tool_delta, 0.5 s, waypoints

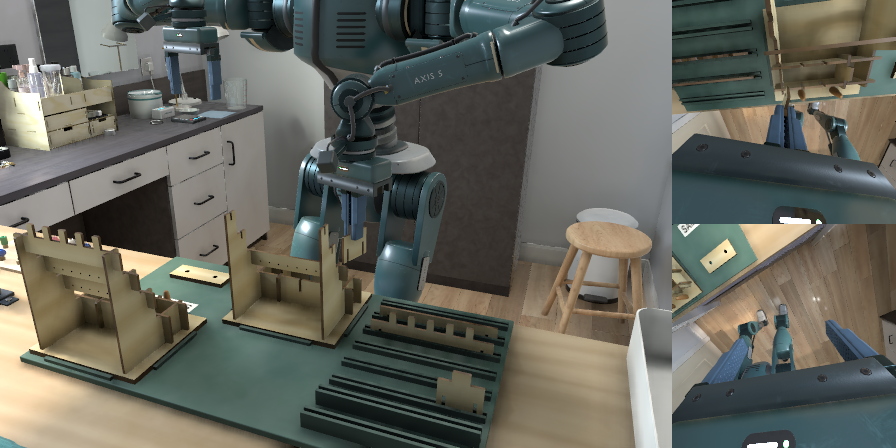R -283 175 1148, -1 100 0, -79 0 61, 110. L 25 345 825, 0 100 -1, -75 0 66, 3. Base. Camera 487, 0 38 93, 100 1 0

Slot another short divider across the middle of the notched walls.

R500500500500500500500 L548555506499500465497 B500500500
